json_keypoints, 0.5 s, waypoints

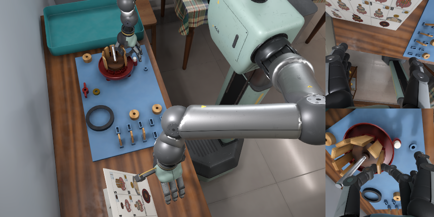R 434 -331 146, 14 -7 -99, -89 43 -15, 3, tips 0 -12 145, 23 78 145, 0 9 147, -23 78 145. L 532 358 347, 0 0 -100, 0 -100 0, 126, tips 0 76 145, 23 -74 147, 0 -74 147, -23 -74 147. Base. Camera 664 555 1183, -23 -44 -87, -91 40 4
{"right": {"points": [417.8, -322.7, 264.3, 444.8, -335.7, 147.5, 423.9, -325.5, 144.0], "thumb": [0.0, -12.4, 144.8], "index": [23.0, 78.2, 145.2], "middle": [0.0, 8.8, 146.6], "ring": [-23.0, 77.8, 144.8]}, "left": {"points": [532.4, 358.1, 466.9, 532.3, 285.1, 346.9, 532.2, 431.2, 346.9], "thumb": [0.0, 75.7, 144.9], "index": [23.0, -74.1, 146.5], "middle": [0.0, -74.1, 146.5], "ring": [-23.0, -74.1, 146.5]}, "base": [0.0, 0.0, 0.000]}

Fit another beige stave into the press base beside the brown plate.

{"right": {"points": [417.0, -322.7, 257.4, 446.1, -336.2, 141.0, 422.9, -324.9, 136.9], "thumb": [0.0, -14.0, 144.9], "index": [23.0, 78.4, 145.2], "middle": [0.0, 10.3, 146.7], "ring": [-23.0, 77.6, 144.9]}, "left": {"points": [532.2, 357.9, 467.1, 532.1, 284.8, 347.1, 532.0, 430.9, 347.1]}}
